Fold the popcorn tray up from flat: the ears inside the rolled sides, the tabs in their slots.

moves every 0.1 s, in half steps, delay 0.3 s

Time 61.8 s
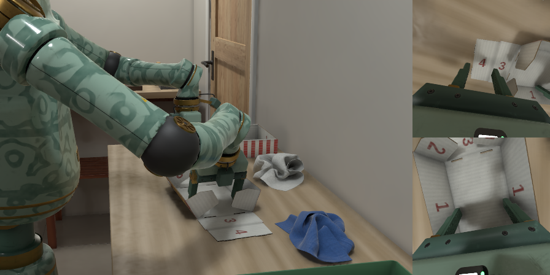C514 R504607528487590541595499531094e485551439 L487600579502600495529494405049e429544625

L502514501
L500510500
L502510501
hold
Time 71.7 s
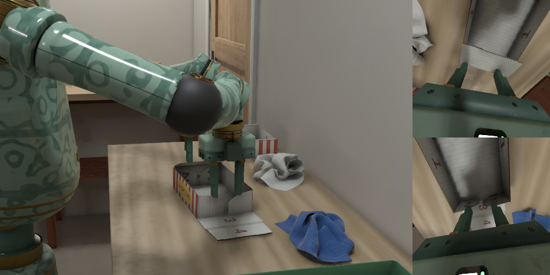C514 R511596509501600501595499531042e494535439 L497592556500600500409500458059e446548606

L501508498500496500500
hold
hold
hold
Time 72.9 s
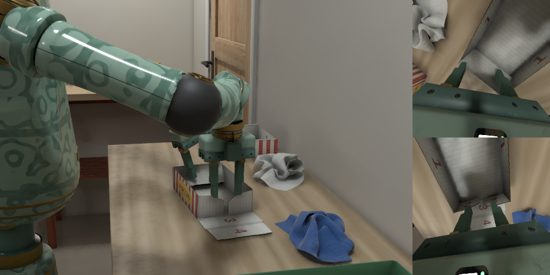C514 R511596509500600501595499531043e494535439 L499597554529594518427534441066e443553603

L497510510519520495500
L497506510514518503503
hold
hold
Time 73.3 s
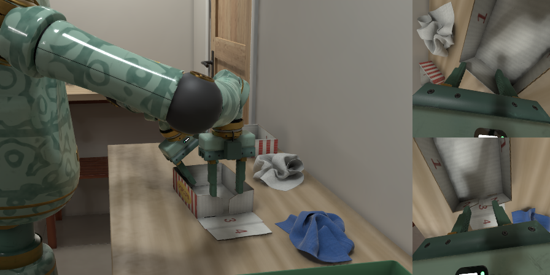C514 R511596509501600501595499531049e494534440 L498599555548583530427556461066e440556603

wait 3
L499508506
L502512505
L501518507
L502520508
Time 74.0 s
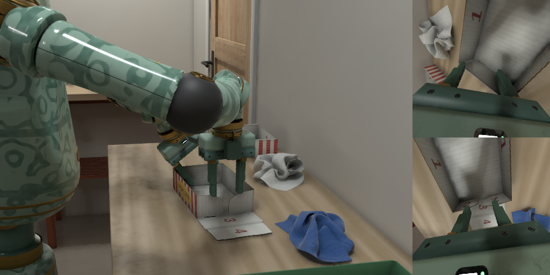C514 R511596509501600501595499531049e494534439 L498600555549582530424557468069e440556604

L502518508
hold
hold
L501504503494492506497
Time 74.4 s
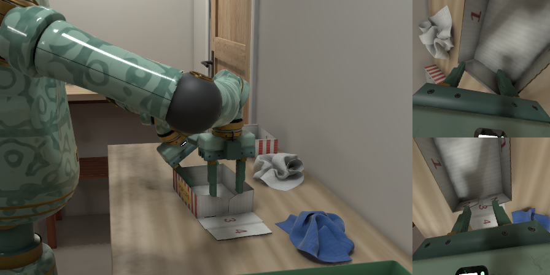C514 R511596509501600501595499531049e494534440 L498601555550581531425558468070e440556604

R499516497 L501492498490486506500
R499506497 L499484493484488505500
R500494496499500502500 L502478488482494504500
R501486494499506502500 L506484485483506506500
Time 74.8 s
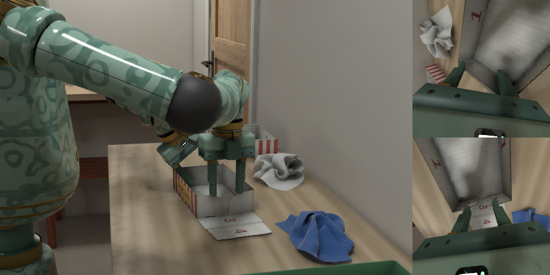C514 R511596509501600501595499531049e494534440 L498600555549581531426558466067e440556603

R500480491502516501500 L506496478482520511500
R504482481502538501500 L505510466472530521500
R508486470501560503500 L505520455456536528510
R512494463501574503500 L505528450444530530500
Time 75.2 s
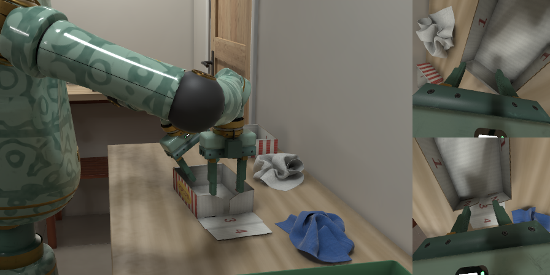C514 R511594509500600500596500529051e495533439 L499597553545586523425550457066e440555604

R514498460501580503500 L502532448440522533503
R512498459501582503500 L500528459449514529500
R512498459501582503500 L501520470462508518500
R512498459501584503500 L499520486479504509500
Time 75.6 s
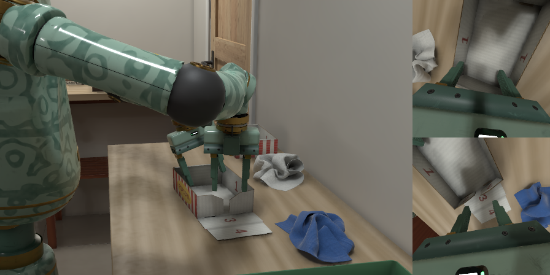C514 R513592503499600502599502490051e494530433 L500601544530595488409524465076e439554608

R512500459501584503500 L498522495
R513506461501576503500 L499522497
R511518465501568503500 L499518497
R507544476499548502500 L499516497
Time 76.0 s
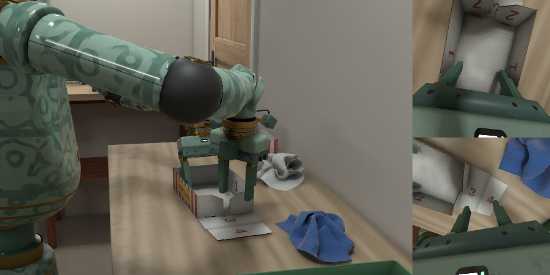C514 R516591494498600504575504434051e493527425 L500606537514591460405500469079e437556606

R505568487499526502500 L498516499502500501500
R502566497500510500500
R501552498
R500534500500500500500
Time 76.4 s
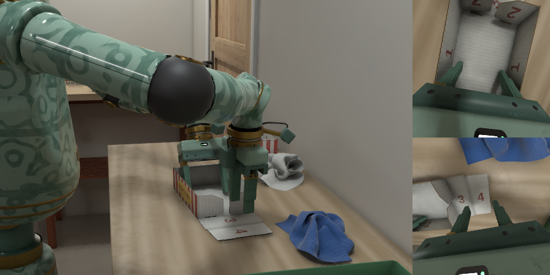C514 R518596487498600505535505407051e490527420 L500607537514590459405500469079e437557606

R500522500
R502514501
R502510501
L499516497
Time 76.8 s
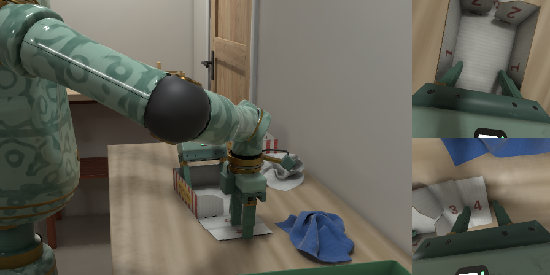C514 R518607487498600505531505405051e489533421 L500607537513590459405500469079e437557606

hold
hold
R498508508 L499518497
R496504516
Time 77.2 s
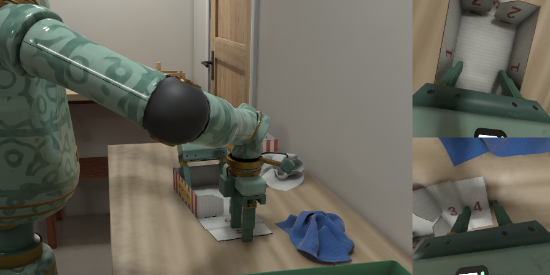C514 R518608487499600504530504405051e489534422 L500607537513590459405500469079e437557605

R495504520
R496504519
hold
R497502510
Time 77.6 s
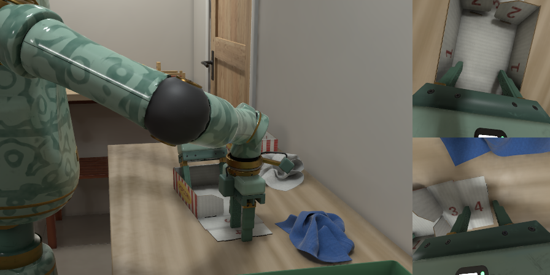C514 R518608487499600504530504405051e489534423 L500607537513590459405500469079e437557605

R498498508
R498496508
R501494503
R502496497
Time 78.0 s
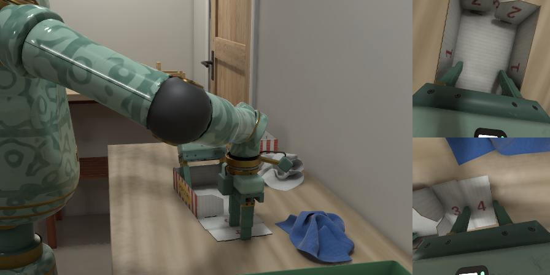C514 R517608489499600503530504405052e490534424 L500607537513590459405500469079e437557605

R503502495
R503508495
R500508504
R498504512
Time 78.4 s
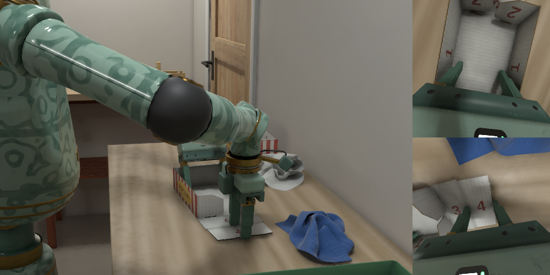C514 R517608489498600504531505405051e490533423 L500607537513590459405500469079e437557605

R497504514
R499502511
R497498510
R497496510
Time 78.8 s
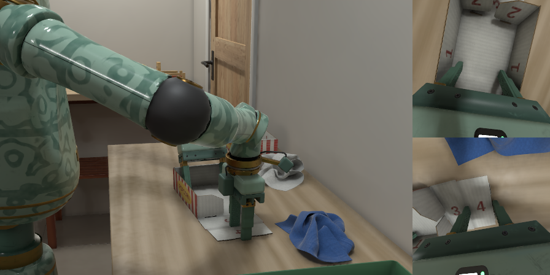C514 R517608489499600504531504405051e490534423 L500607537513590459405500469079e437557605

R497490510
R498482512
R497476514
R495474518
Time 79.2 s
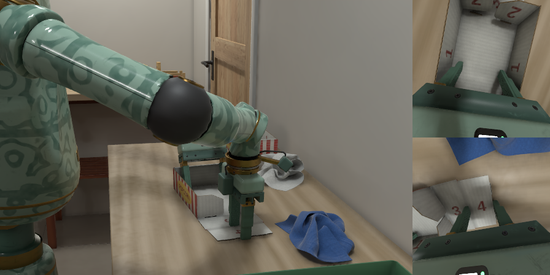C514 R517608489499600504531504405052e490534424 L500607537513590459405500469079e437557606

R494474522
R493476524
R494480527498498499500
R493486528495498497460
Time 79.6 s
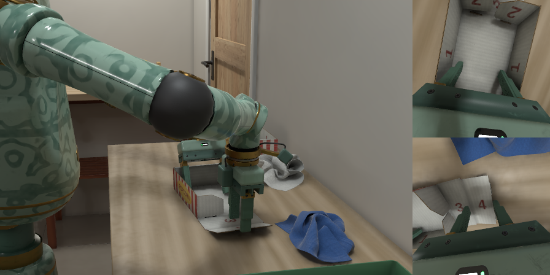C514 R517603490499600504530504405052e491531424 L500607537513590459405500469079e437557605

R495492518495500497460
R497498510500500500460
R501502503502500501488
R503498499
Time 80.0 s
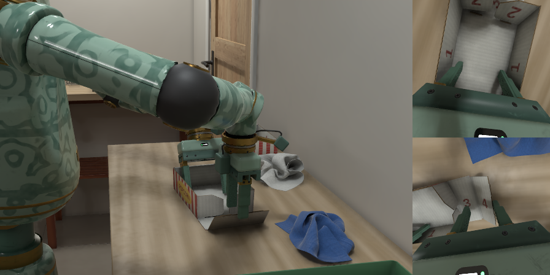C514 R516599494500600501531501405044e493529427 L500607537513590459405500469079e437557605

R502488501
R501476503
R498466508
R496458516
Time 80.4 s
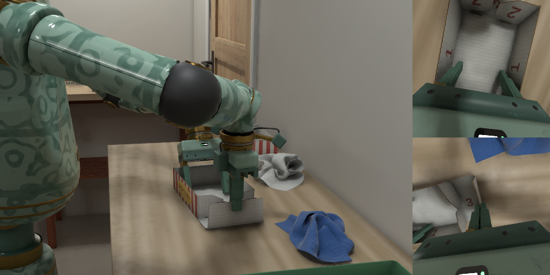C514 R515598495500600501531501405001e493529428 L500607537513590459405500469079e437557605

R493456528
R489460540
R487468548
R487478548
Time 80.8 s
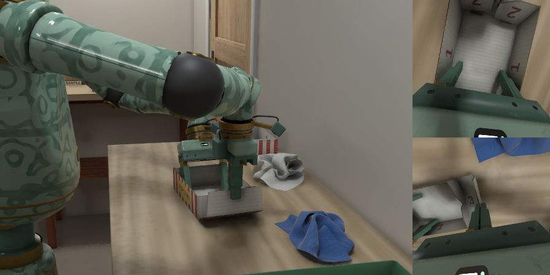C514 R514592497500600501531501405001e494525429 L500607537513590459405500469079e437557605

R492488530
R498492512
hold
R502494501500500500500
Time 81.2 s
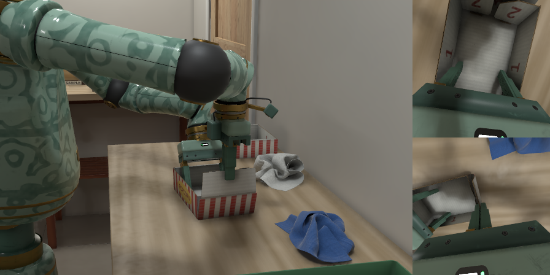C514 R512585506500600500531500405001e497522436 L500607537513590459405500469079e437557605

hold
R502498501500500500523
hold
hold
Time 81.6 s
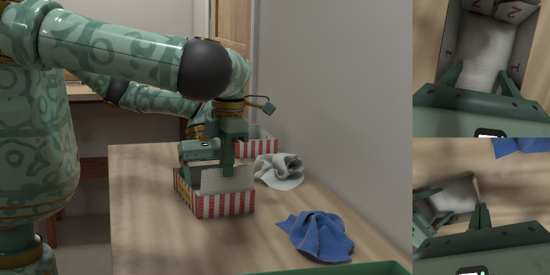C514 R511585508500600500531500405001e497521438 L500607537514590459405500469079e437557605

R500504500 L502500501500500500500
hold
hold
hold
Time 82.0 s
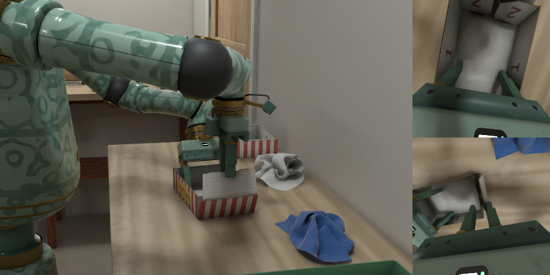C514 R511584508500600500531500405024e498521438 L500607537514590459405500469080e437557605

hold
R498500499
hold
R501496489502500501512 L498502499
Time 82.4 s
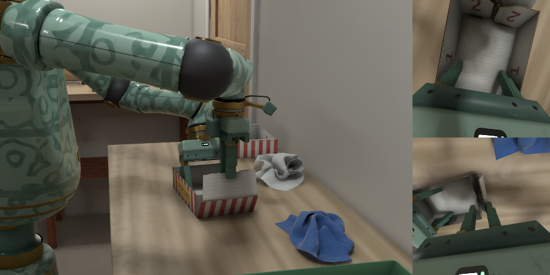C514 R511585508500600500531500405024e498521438 L501607537513590459405500468079e437557606

R509484468511500504500 L499506497
R513480457516492504507 L499510497
R512488467511478501500 L499512497
R510498483506456497505 L499514497
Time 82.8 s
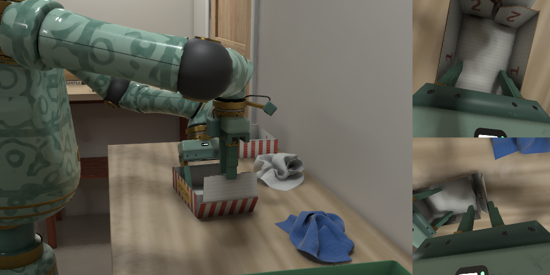C514 R512584507499600502531502405036e497521437 L501607537514590459405500468079e437557606

R511500485507430492500
R514502480508410491506
R515502478508402491500
R514500480508400491506
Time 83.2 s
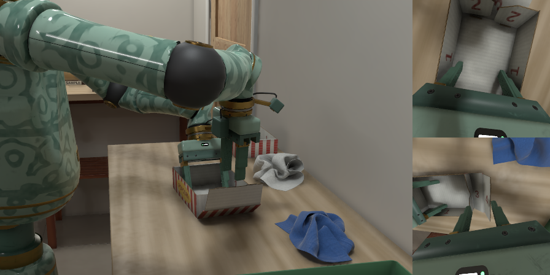C514 R514582500498600509553509415044e495522427 L501607537514590459405500469079e437557605

R515500478509398492500
R516504477512404491504
R517512470517416491500
R515524469522434494500
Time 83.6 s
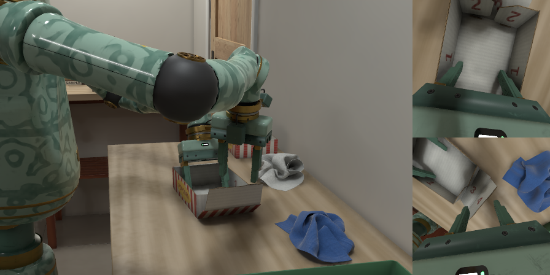C514 R517582496498599514596506472056e492526422 L501607537514590459405500469079e437557605

R511546472527462501500
R508558482527484506500
R502552497520494505500
R497538514
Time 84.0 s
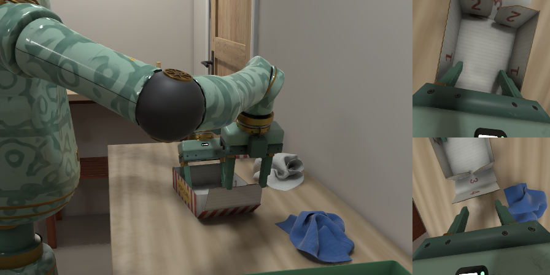C514 R520586490492597524596501527060e487531416 L501607537514590459405500469079e437557605

R489524535498500499500
R484508548489502496500
R485490547477500492500
R489478540469500489500
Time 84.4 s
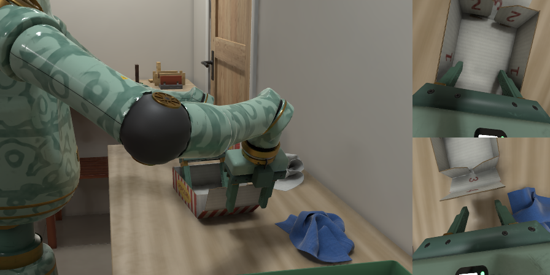C514 R520596490489593535595500532060e483538413 L501607537514590459405500469079e437557605

R488476537466500487500
R489480535467500488500
R490486538473500491500
R491492536481502494500
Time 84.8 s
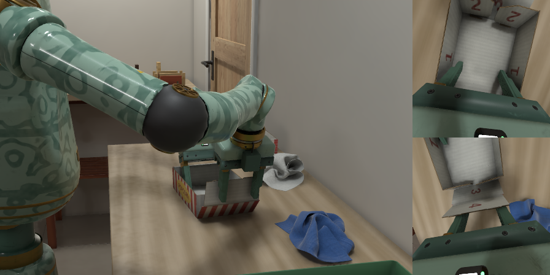C514 R517593500494598518595500531060e488536423 L501607537514590459405500469079e437557605

R491498532490510497500
R492504526497516498500
R494510522500522500500
R497512517502524501500
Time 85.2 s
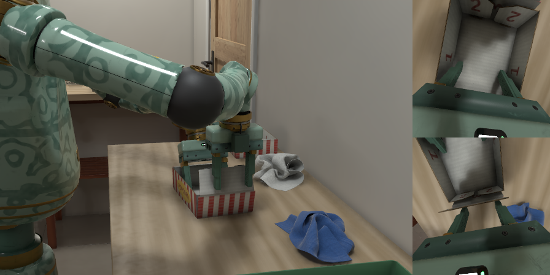C514 R514591508500600500595500530060e495532437 L501607537514590459405500469079e437557605

R499516511502522501500
R500516504500516500500
R501512503500508500500
hold
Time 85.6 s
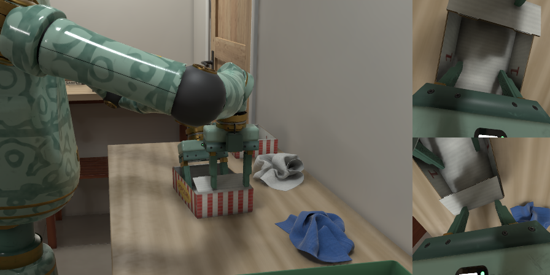C514 R513593512500600500599500514060e495532442 L501607537514590459405500469079e437557605

hold
hold
hold
hold
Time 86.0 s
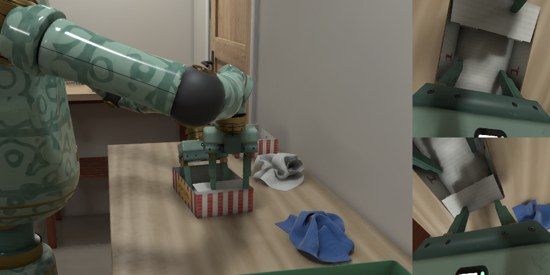C514 R513594512501600500600499509059e495532443 L501607537514590459405500469079e437557605

hold
R501512503503516486500
R501516507504528468503
R503522506507522456500
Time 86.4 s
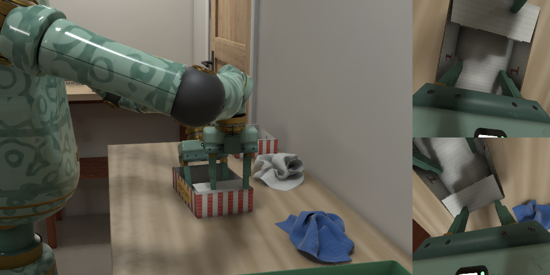C514 R513594513501600500600499509059e495532443 L501607537514590459405500469079e437557605

R502524504506510448505
R502528497502494448500
R504520493496482454503
R503514490490478465500
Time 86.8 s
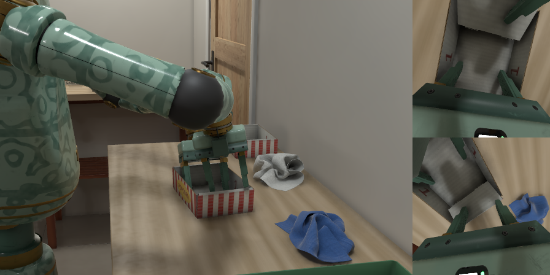C514 R513595514525597502597475495065e495533442 L501607537514590459405500469079e437557605

R502510492488478473500
R502508492488480484500
R504506489488482493500
R504504489490488497500
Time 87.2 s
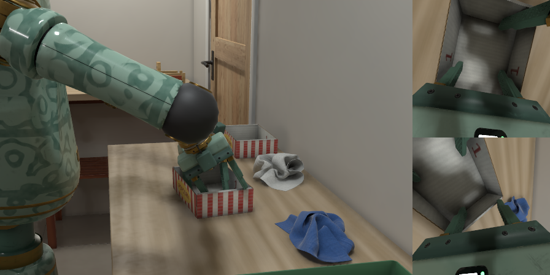C514 R513599513553585503585447507069e493538441 L501607537514590459405500469079e437557605

hold
hold
R506506494497500501500
R506512494
